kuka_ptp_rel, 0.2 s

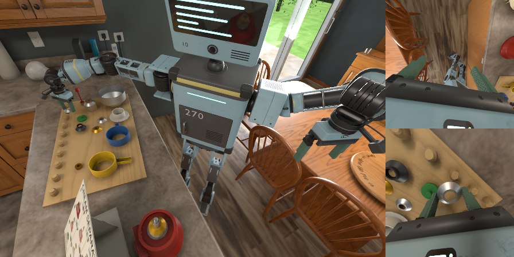R joints 93 98 -99 52 -80 79 -52, 176 -829 81, 1 0 -100, 7 -100 0, 57. L joints 17 116 23 115 128 -104 63, 272 404 388, 0 0 -100, 49 -87 0, 110. Torso joints 512. Base. Camera 730 158 797, -69 -23 -69, -37 93 6

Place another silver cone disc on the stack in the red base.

R: PTP_REL {A1 -0.03, A2 -0.16, A3 -0.23, A4 -0.49, A5 0.31, A6 -0.10, A7 -0.37}
R: GRIP(51.8)
L: PTP_REL {A1 0.07, A2 0.13, A3 0.10, A4 0.17, A5 0.17, A6 0.04, A7 0.20}
SET_base({forward 22.7, left 22.1, turn_left -1.01})
